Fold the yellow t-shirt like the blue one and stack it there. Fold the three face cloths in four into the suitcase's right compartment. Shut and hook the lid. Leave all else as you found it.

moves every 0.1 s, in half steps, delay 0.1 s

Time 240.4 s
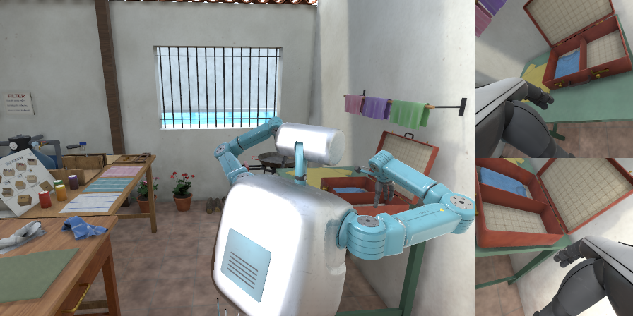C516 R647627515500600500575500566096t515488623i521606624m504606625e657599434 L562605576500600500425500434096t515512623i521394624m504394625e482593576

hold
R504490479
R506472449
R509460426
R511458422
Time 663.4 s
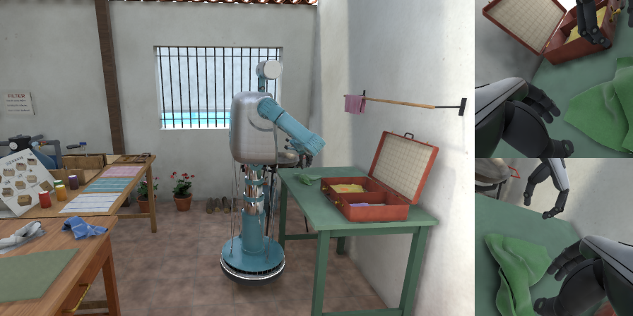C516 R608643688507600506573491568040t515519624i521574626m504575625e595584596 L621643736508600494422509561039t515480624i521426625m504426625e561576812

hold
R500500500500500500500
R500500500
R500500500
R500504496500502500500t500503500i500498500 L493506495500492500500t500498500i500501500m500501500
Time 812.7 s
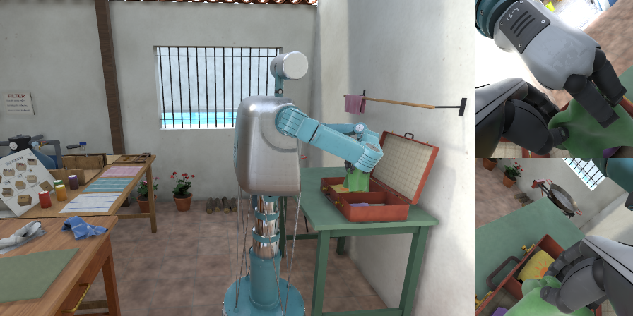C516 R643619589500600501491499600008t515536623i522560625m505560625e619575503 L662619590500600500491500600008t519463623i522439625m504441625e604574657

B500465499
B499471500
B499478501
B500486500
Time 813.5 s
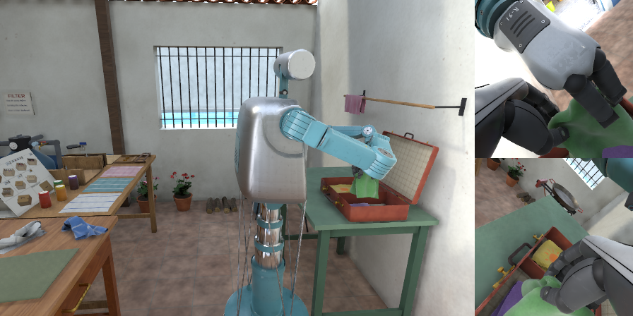C516 R645619572500600500491500600008t515536623i522560625m505560625e620575483 L663619573500600500491500600008t519463623i522439625m504441625e606574637

hold
hold
hold
hold
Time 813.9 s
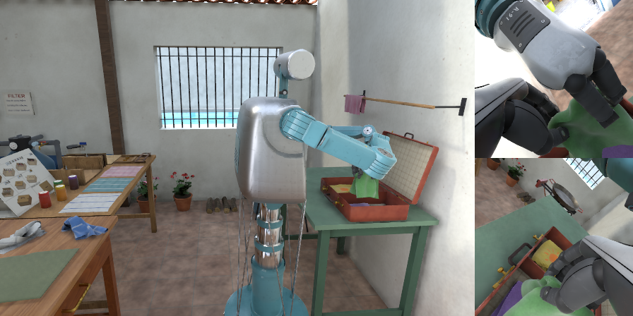C516 R645619572500600500491500600008t515536623i522560625m505560625e620575483 L663619573500600500491500600008t519463623i522439625m504441625e606574637

hold
hold
hold
hold
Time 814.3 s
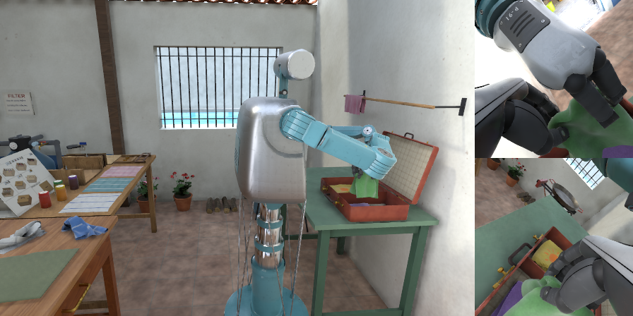C516 R645619572500600500491500600008t515536623i522560625m505560625e620575483 L663619573500600500491500600008t519463623i522439625m504441625e606574637

hold
hold
hold
hold
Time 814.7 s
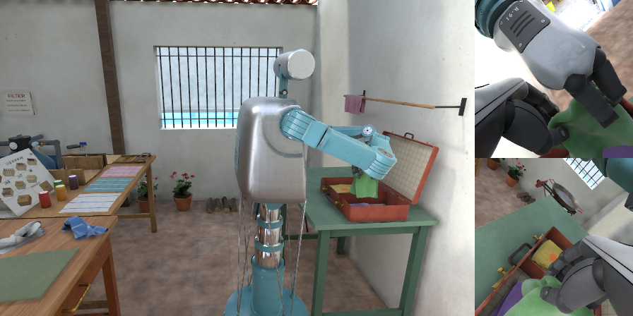C516 R645619572500600500491500600008t515536623i522560625m505560625e620575483 L663619573500600500491500600008t519463623i522439625m504441625e606574637

hold
hold
hold
hold
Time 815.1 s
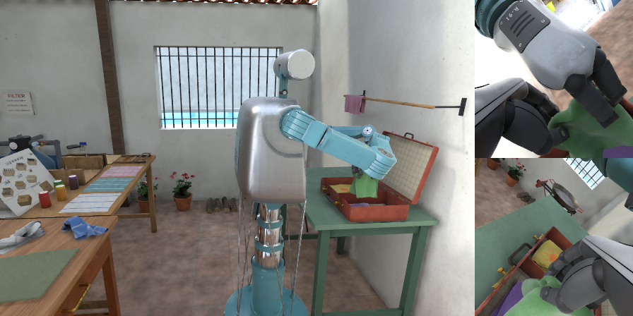C516 R645619572500600500491500600008t515536623i522560625m505560625e620575483 L663619573500600500491500600008t518463623i522439625m504441625e606574637

hold
hold
hold
R504502481 L504502481
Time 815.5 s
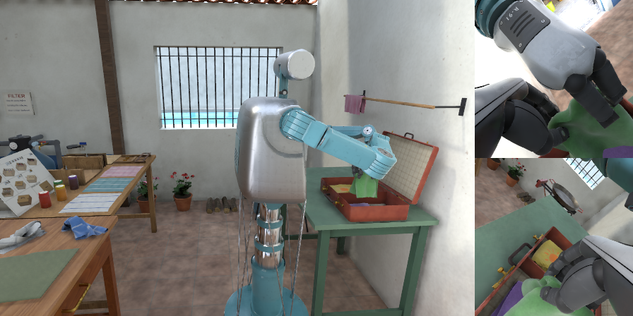C516 R645619572500600500491500600008t515536623i522560625m505560625e620575483 L663619573500600500491500600008t518463623i522439625m504441625e606574637

R506504463 L506504463
R508506451 L508504451
R508506451 L508504451
R507506455 L509506455
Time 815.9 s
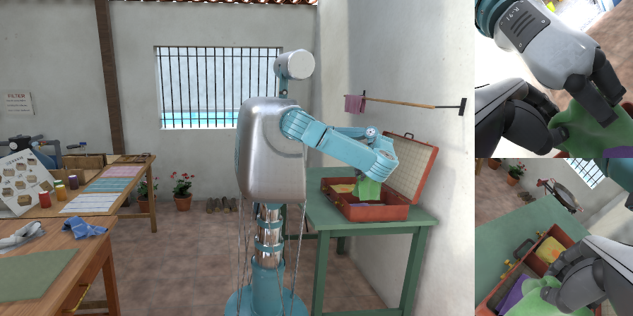C516 R646620564500600501491499600008t515536623i522560625m505560625e619576478 L664620565499600500491500600008t518463623i522439625m504441625e608574632

R507506457 L507506455
R509506455498502500500 L506506453500502498500
R507508455 L507506455
R506516463 L506514465
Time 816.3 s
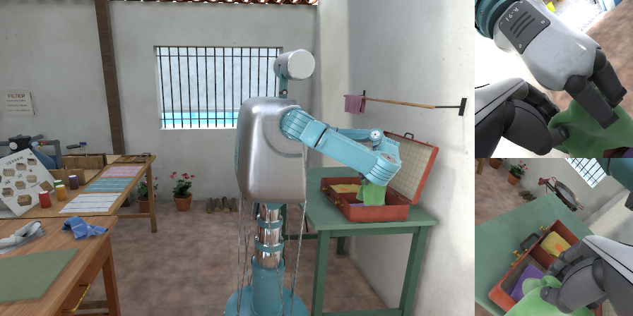C516 R647621555500600500492500600008t515536623i522560625m505560625e617576470 L665621555500600500492500600008t519463623i522439625m504441625e610574623

R505522473 L505524473
R505526479 L505528479
R505528479 L505528479
R505528477 L505526477
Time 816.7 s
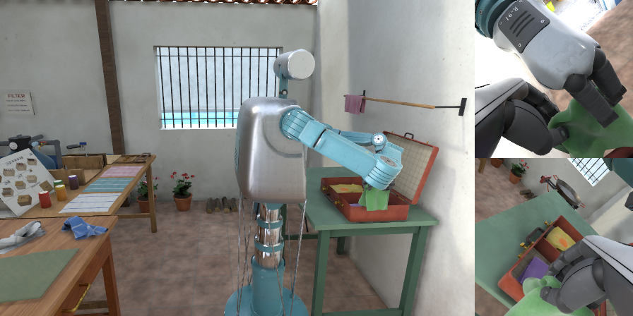C516 R648626549500600500492500600008t515536623i522560625m505560625e614578466 L667626550500600500492500600008t519463623i522439625m504441625e610574616

R505528479 L504528479500500500500
R503532488 L503532488
R501538496 L501538496e498502484
R500540500 L500542500e501500488
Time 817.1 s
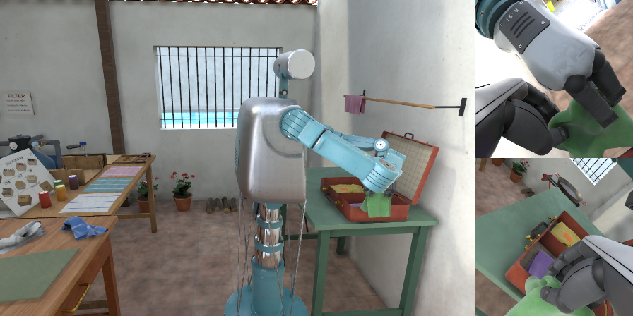C516 R649632545500600500492500600008t515536623i522560625m505560625e612580464 L667632546500600500492500600008t519463623i522439625m504441625e610575609

R499540504 L500540502e499502490
R499534512496500499500 L499532512496500499500e497508506
R497526523492500499500 L497524525492500499500e495514523
R498520531492500497500 L496522533490500499500e492518531
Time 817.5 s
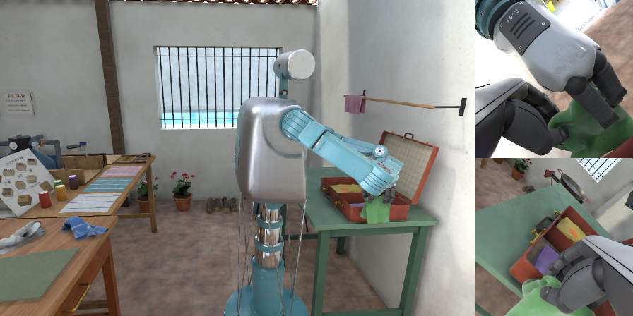C516 R649640547500600498492502600008t515536623i522560625m505560625e612583467 L667640547500600498491502600008t519463623i522439625m504441625e609576608

R496518533492500497500i498483494 L496520531490500499500
R496514537490500499500 L496514537490500499500
R495508545490500499500t503523491m500489496 L495510545490500499500
R494506549490500499500i499483493 L496506549490500499500
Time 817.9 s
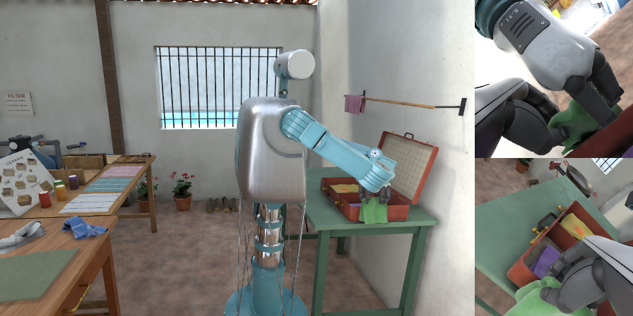C516 R648644554501600491492509599008t515536623i521559625m504559625e614584475 L666644555501600491491509599008t518463623i522439625m504441625e608580615

R494506549490500499500t503524490 L494508549490500499500
R496510549492500497500t503525490i499483493e511492553 L494512549492500499500
R496514549492500497500 L494518551492500499500
R494518549492502499500 L494520551492500499500m500510496
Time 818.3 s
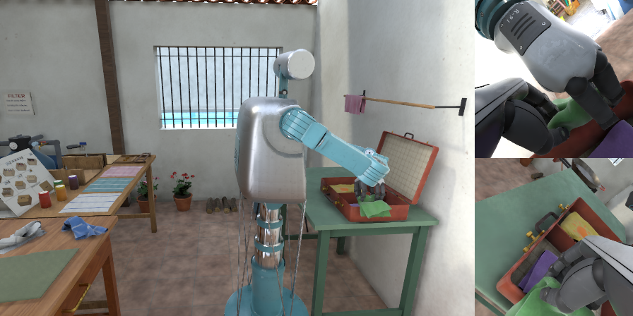C516 R647645564502599484491516598008t515535623i521558625m504559626e616583486 L666645564502599484491516598008t518464623i522439625m504441625e605583624

R494520547492500499500m500489495 L494524549492502499500
R495520541494500499500i499483493 L497522541t500478491
R496522535 L496524535498500500500
R498526532 L496526533i498519492
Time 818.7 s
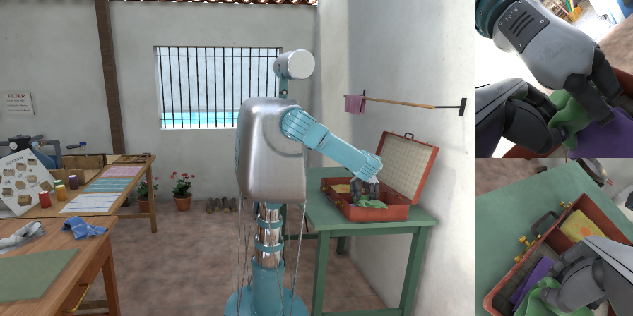C516 R646650573502598479492521597008t515535624i521558625m503558625e616583498 L665650574502598479492521598008t518463623i522439626m503441626e602586628

R498524531 L498524531
R498514520 L498516520
R499506508 L499506506
hold
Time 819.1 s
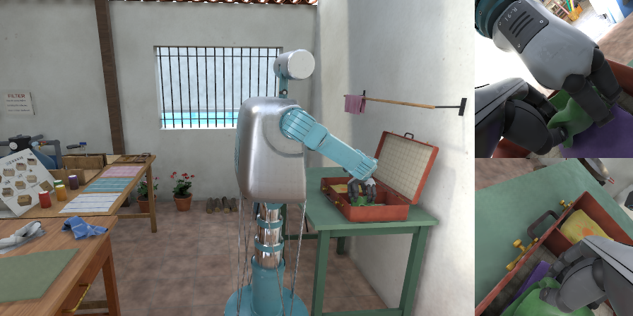C516 R646654578502598479492521597008t515535624i521558625m503558625e615584506 L664654579502598479492521597008t517463623i520439625m503441626e601587628

hold
hold
R500502502 L500504504
R499506506 L499506506
R499508508e501494510 L499508506
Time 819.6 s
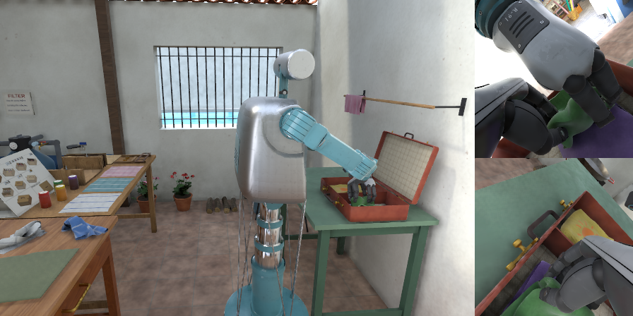C516 R646654579502598479492521597008t515535624i521558625m503558625e614584506 L664654579502598480492521598008t517463623i520439625m503441626e601587628

R499508508e503492510 L499508508
R499508508e501494512 L501510508
R499510508e497498512 L499510508
R499508508502500500500e497500512 L499508508
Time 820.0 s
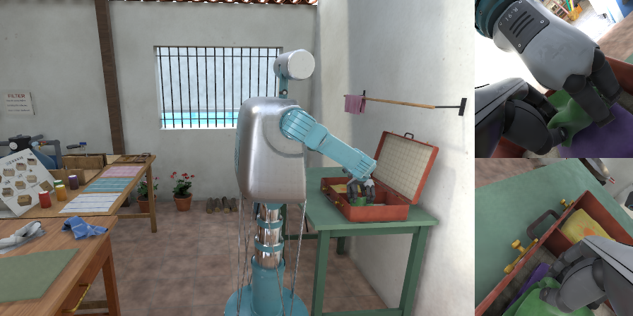C516 R646656580502598479492521597008t515535624i521558625m503558625e614583509 L664656581502598479492521598008t517463623i520439625m503441626e601588628

R499508508 L499508510
R499508508 L499508506
R499508508 L499510506
R499508506 L501510508
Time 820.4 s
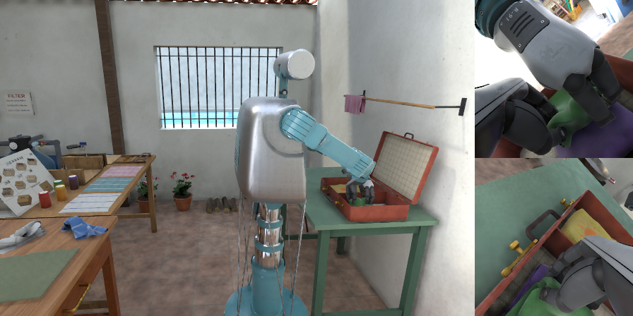C516 R646658582502598480492520598008t515535624i521558625m503558625e614583511 L664658583502598479492521597008t517463623i520439625m503441626e601587627

R499510506 L501510508
R499510506 L501510506
R501510506 L499510506
R499510506 L499510506
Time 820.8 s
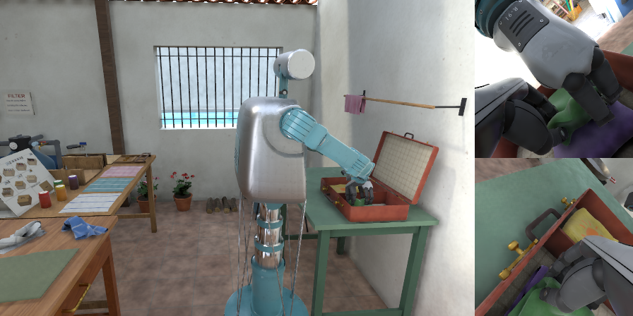C516 R646660583502598480492520598008t515535624i521558625m503558625e612584514 L664660584502598479492521597008t517463623i520439625m503441626e602587624

R499508506 L499508504
L500504502
hold
hold
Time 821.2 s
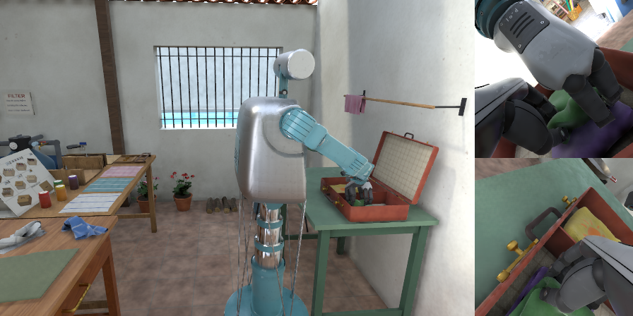C516 R646661584502598480492520598008t515535624i521558625m503558625e611584516 L664661585502598479492521597008t517463623i520439625m503441626e603587623

R500500502 L500500504i500519493
R500498504t502518494i499490496m501495497 L501500506t500486495i501513495m501505497
R501496506t501502499i500502499m501504499 L499498506t499501500i501501499m501497499
R501496506t500491500i500510500m501510499 L499498506t498511502i501493500m501491500
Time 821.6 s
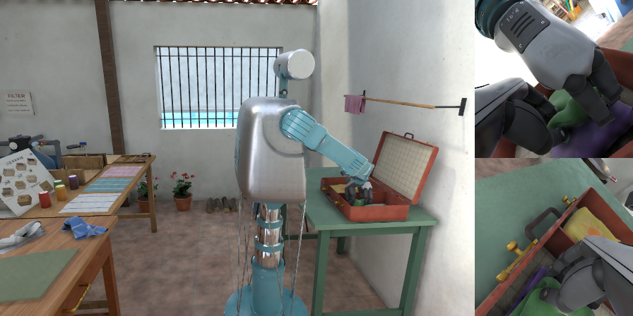C516 R646661585502598480492520598009t515534624i521558625m503559625e611584517 L664661585502598479492521597009t517463623i520439626m503440626e603586623

R499496506t500489501i500510500m500509500 L499498506t497512502i500493500m501491500
R499496504t500490501i500508500m500508500 L499496504t498511501i500493500m500493500
R500496504t500495500i500503500m500503500 L499496504m500497500
R500496504t500499500m501500500 L500498504t500501500m500500499
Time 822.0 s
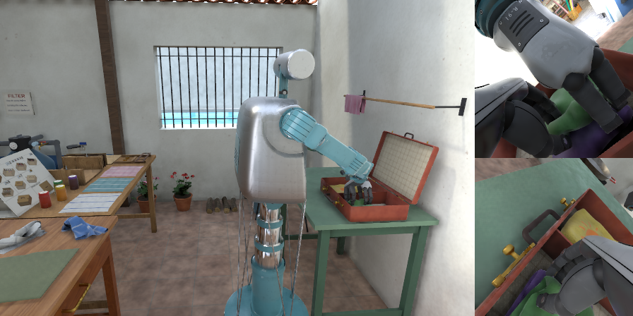C516 R645660586502598480492520598030t515524624i521570625m504569625e611584518 L664660587502598479492521598030t515476625i521431625m504431626e602587625

Rt500501500i500499500m500499500 L500498502t500498500m500501500
Rt500502500i499500500m500501500 Li500501500
Rt501506499i500498500m500499500 Li500502500
Rt501510498i500495499m500498499
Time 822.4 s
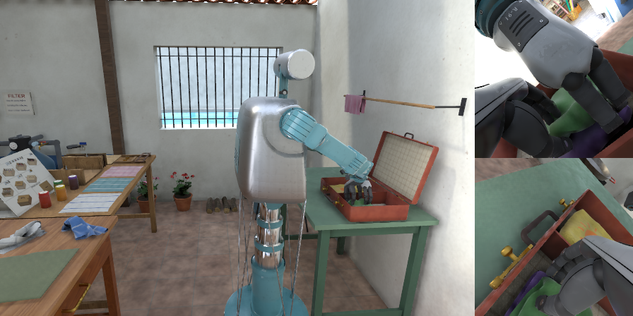C516 R645660586502598480492520598031t515524624i521570625m504570625e611583518 L664660587502598479492521598031t515476625i521429625m504430625e602587626

hold
R500498502502500502500t500503500i500498500 L500498502502500502500
R499494508508500501500t500499500m500499500 L499494508508500503500
R497492512512500501500t500498501i500501501m500500501 L499488512512500503500
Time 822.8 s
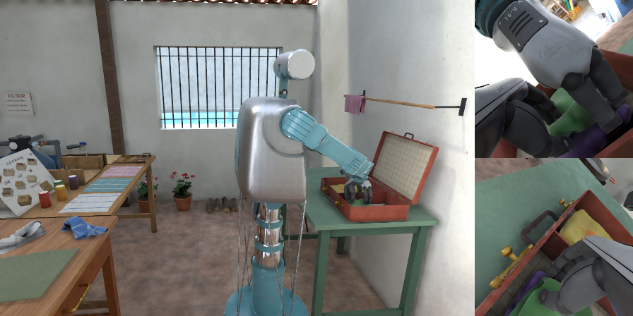C516 R646659586502598480492520598020t516532623i521566625m504568624e611583518 L664660587502598480492520598030t515476625i521430625m504431625e602587626

R499490512514500502500m500500501 L499488512514500502500
R499488512514500502500t500498501 L499488512514500502500
R499490512514500502500t500499500m500499500 L500490514514500500500
R498492514514500502500t500495500i500502500m500501500e505500489 L498490514514500500500
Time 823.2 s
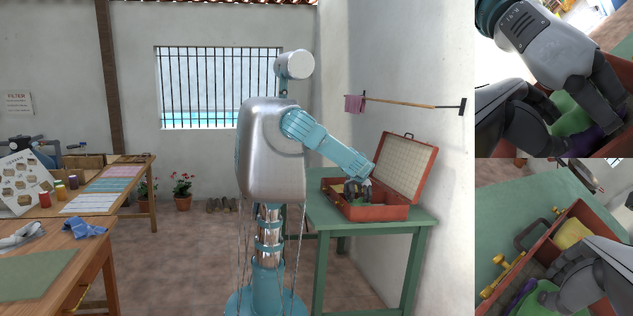C516 R645657589501599490492510599023t516530624i521567626m504568625e611585515 L664657590500599490492510599030t515476625i521430625m504431625e601586631

R498492514514500500500e507500491 L498490514512500503500
R499494508 L499494508508500501500
hold
R500500500500500502500
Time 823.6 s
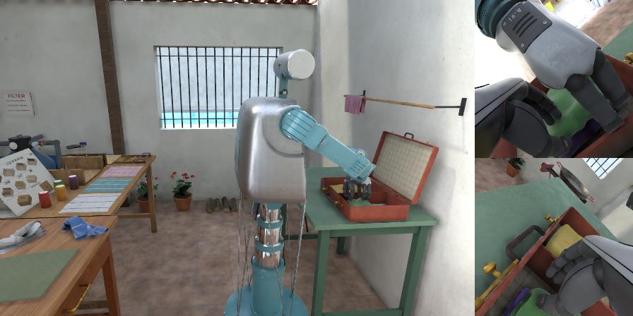C516 R645656592500600498491502600029t515525624i521569626m504569625e612585513 L663656593500600499492501600030t515476625i521431625m504431625e601585635

R500500500
hold
R500494498 L500494498
R501478494502500500500 L500478496502500500500
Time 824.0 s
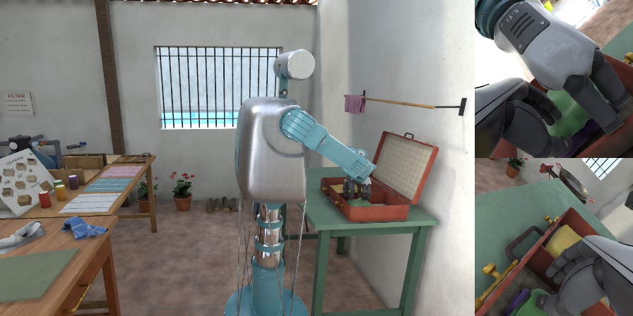C516 R645656592500600499492501600029t515525624i521569626m504569625e612585514 L663656593500600499492501600030t515476625i521431625m504431625e600585635

R501462490e522484465 L501460494
R499452490502500500500 L502452498502500500500
R497450492 L500450502
R499450494 L501450506
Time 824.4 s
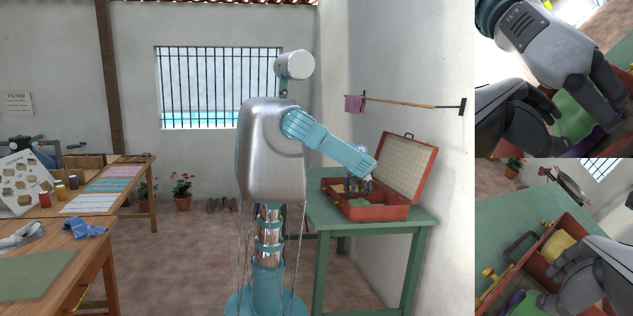C516 R645649591500600500492500600029t515525624i521569626m504569625e616582507 L663649592500600500492500600030t515476625i521431625m504431625e600583639

R499452488500504500500 L499452508500496500500
R495456472500518500500 L500456520500482500500
R492462455500530500500 L498462532500470500500
R490464449500534502500 L496464537498464500500
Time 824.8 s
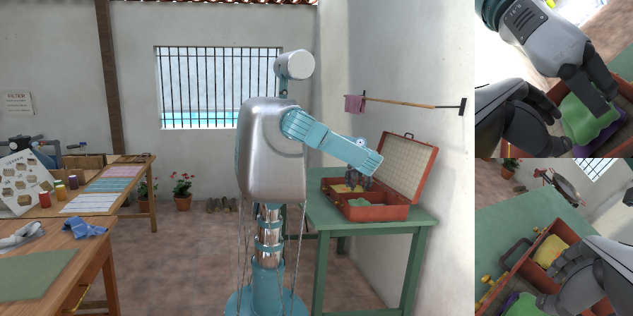C516 R644639588501600500497500600029t515525624i521569626m504569625e619578499 L664639595500600501486500599030t515476625i521431625m504431625e599580646

R490466449500536502500 L496464535498464500500
R490466451500536502500 L498464534500464500500e472480548
R490466451500536500500 L498466536500464500500e473478544
R490464449500536500500 L498466536500464500500e473480540
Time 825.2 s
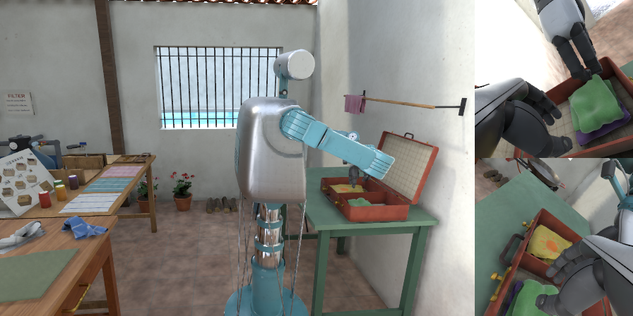C516 R642631577500600500523500597029t515525624i521569626m504569625e620576484 L663631602500600500461500592030t515476625i521431625m504431625e593577657

R490464449500536502500 L496466537500464500500e472482538
R492466449498536502500e494490454 L496464537500464500500e474480533
R493470457498532500500e495490462 L498470532498470500500
R495482476500518500500e498494480 L500482518498482500500
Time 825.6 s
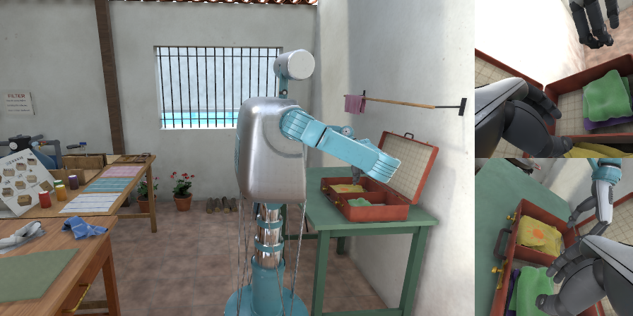C516 R640624566500600500548500588029t515525624i521569626m504569625e618575472 L663624610500600501438500578030t515476625i521431625m504431625e587573665

R499496492
hold
hold
R517468492502510498500t500496500i500504500m500504500 L507466493500492498500t500503500i500497500m500497500
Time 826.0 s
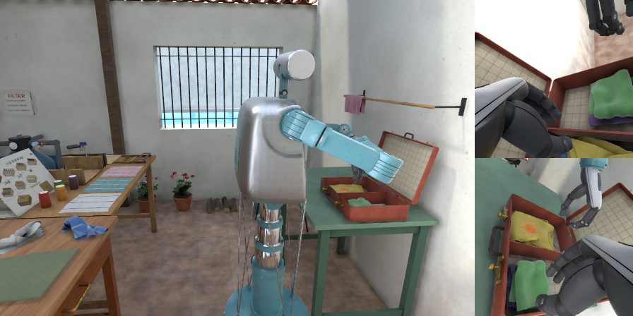C516 R639621563500600500555500584029t515525624i521569626m504569625e618574470 L663621612500600500432500573030t515476625i521431625m504431625e585572667

R538434481503520496500t500490500i500510500m500510500 L514432486497482494500t500509500i500491500m500491500
R547416476505524495500t500489500i500510500m500510500 L518416482497476492500t500510500i500490500m500490500
R547418476505524495500 L518420482495476495500
R547418476505524495500 L520418481495476495500
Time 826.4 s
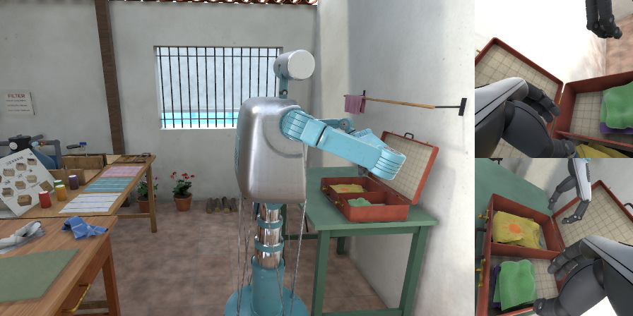C516 R646610560503600502564496577046t515517624i521578626m504578625e619569467 L665610610504600499424504565045t515483625i521423626m504423626e587568667

R547418476505524493500 L518418482495478493500
R547418476503524494500e509456495 L518418482497478492500
R546418478503524494500e510454497 L518418482497476494500
R548418478505524493500e508456499 L518418480495476495500
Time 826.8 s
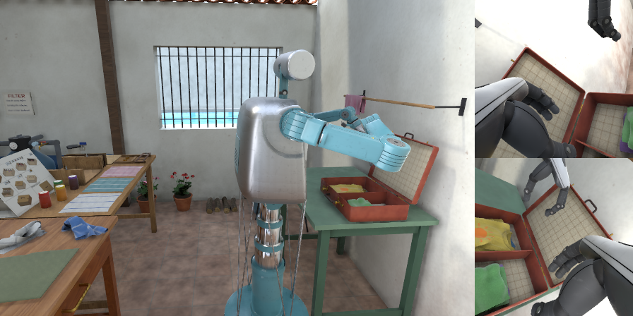C516 R656593554508600505576491564052t515513624i521580626m504580625e620561465 L669593606509600496415509551051t515486625i521420625m504420626e591563666

R547420476505522495500 L518418482495476493500
R545418476505522495500 L520418481497478492500e528462480
R546418478505524493500 L520418481497478492500e530456478
R548414482505524491500 L524416479497478492500e531460472
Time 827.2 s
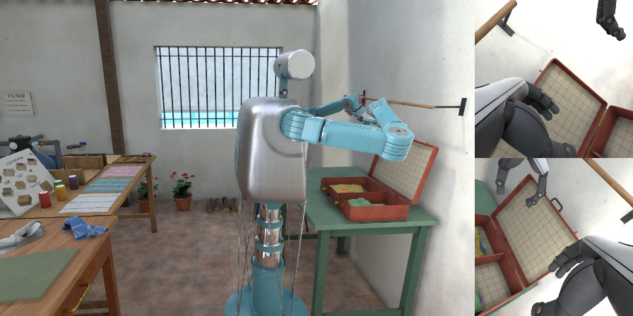C516 R666575549513599507585486550052t515513624i521580626m504580625e622552465 L673575602514599495408515535051t515486625i521420625m504420626e596556662

R549412488503522490500 L528414478499478490500e534460464
R549410490503520488500 L532410478501480488500e533456460
R549410488503520488500 L532410478501480488500e531452458
R549410488503520488500 L531410476499480488500e531448454
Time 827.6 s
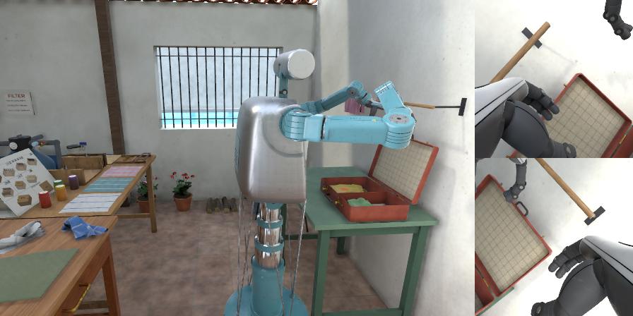C516 R676557546521598507591478535052t515513624i521580626m504580625e624543469 L679557597522598496405522520051t515486625i521420625m504420626e603547654

R549410488503520488500 L531410476499478488500
R549412490503522488500 L532412478501478488500
R549410490504522487500 L531410476501480488500
R549410488504520487500 L529410476499480488500
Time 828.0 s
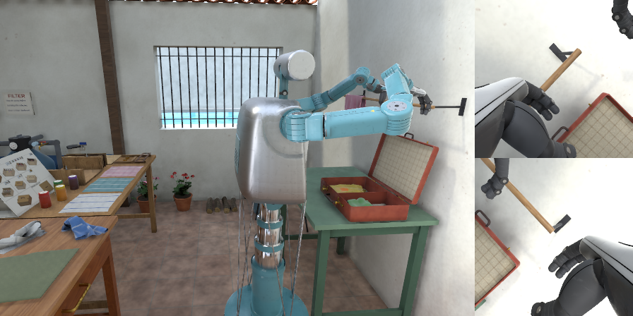C516 R687538543529595505593470521052t515513624i521580626m504580625e625533476 L686537593530595500405530505051t515486625i521420625m504420626e609536643

R545416488503518488500e492448535 L528416478499480488500
R530448494501512492500 L518448486
R510480499 L507482495501496496500
hold
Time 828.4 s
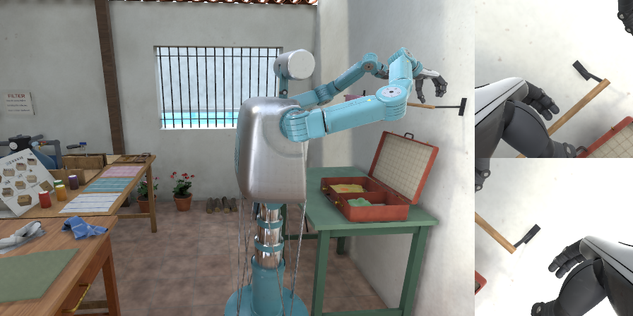C516 R696521541536593503593463508052t515513624i521580626m504580625e624523483 L692521588536593503407536493051t515486625i521420625m504420626e611525632

hold
hold
B500503500
B500509500
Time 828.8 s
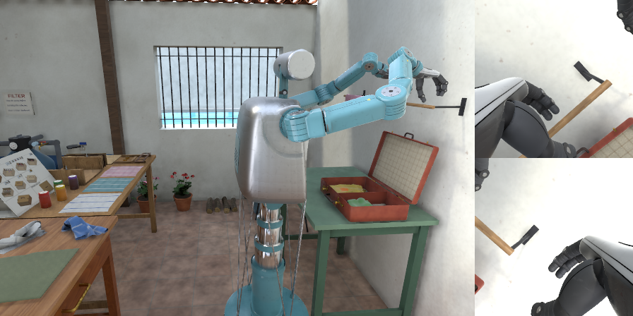C516 R696521541537593503592463508052t515513624i521580626m504580625e624523483 L692521588537593504407537493051t515486625i521420625m504420626e611525632

B500516500
B501523500
B501529499
B500535499
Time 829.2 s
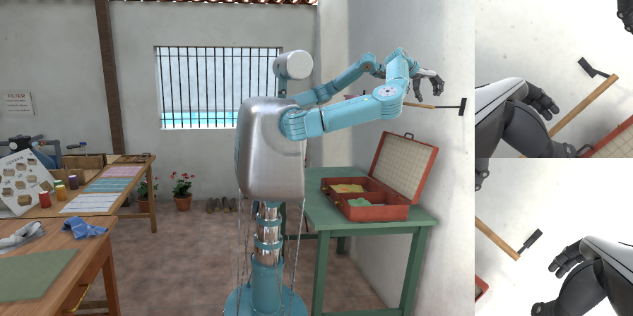C516 R696521547537593503592463508052t515513624i521580626m504580625e623523489 L691521594537593504407537493051t515486625i521420625m504420626e611525638

B500541499
B501546500
R500500504 B501550500
B501555499
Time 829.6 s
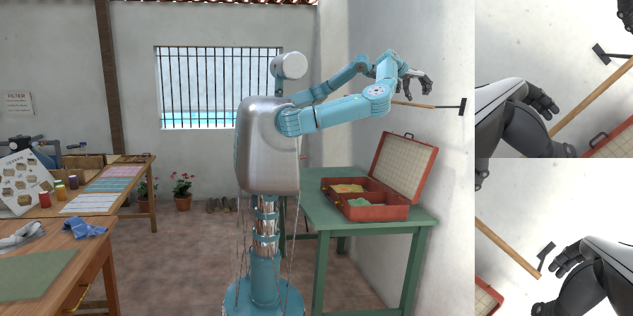C516 R694521564537593503592463508052t515513624i521580626m504580625e622523507 L690521611537593504407537493051t515486625i521420625m504420626e610525655

B501559499
B501563499
B501566499
B502568499
